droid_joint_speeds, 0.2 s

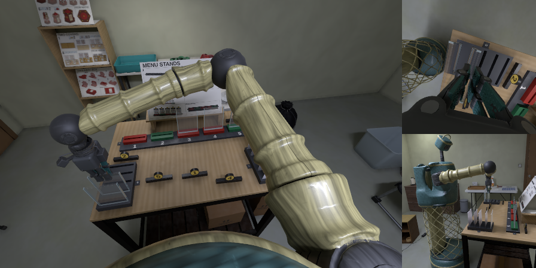R joints 101 9 79 107 98 78 15, 568 203 129, 0 0 -100, 99 -15 0, 7. Torso joints 685. Base. Head -19 44. Camera 128 -27 672, 68 -23 -69, -32 -95 0

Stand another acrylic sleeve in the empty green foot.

[0.03, 0.00, 0.03, 0.00, 0.04, 0.02, 0.00, 1.00, 0.001, 0.000, 0.000, 0.00, 0.00, 0.00]
